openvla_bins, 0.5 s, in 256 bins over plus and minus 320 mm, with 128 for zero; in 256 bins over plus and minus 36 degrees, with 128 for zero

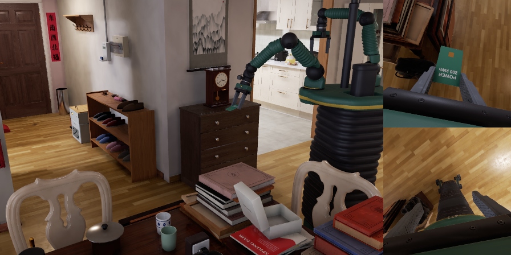R 905 -537 2592, 1 95 30, 98 -7 19, 110. L 285 -136 2335, -36 93 5, -53 -25 81, 53. Base. Camera 1781, -1 -96 -30

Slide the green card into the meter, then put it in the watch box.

127 128 130 128 128 128 255 127 128 129 127 128 128 100 115 130 133
